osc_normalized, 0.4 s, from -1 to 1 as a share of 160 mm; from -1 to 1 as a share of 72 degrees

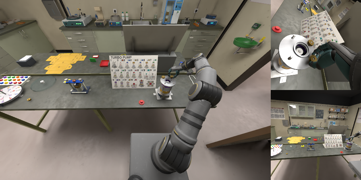R 575 -138 198, 3 4 -100, 58 81 5, 20, tips 12 22 104, 21 55 105, 6 55 105. Base. Head 0 50. Camera 17 157 687, 64 0 -77, 0 -100 0

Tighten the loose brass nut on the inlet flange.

[-0.008, -0.001, -0.007, 0.001, 0.004, -0.640, 0.87, 0.009, 0.008, 0.001, -0.001, -0.002, 0.003, -0.005, 0.005, 0.004, 0.000, 0.000, 0.000, 0.000, 0.000]
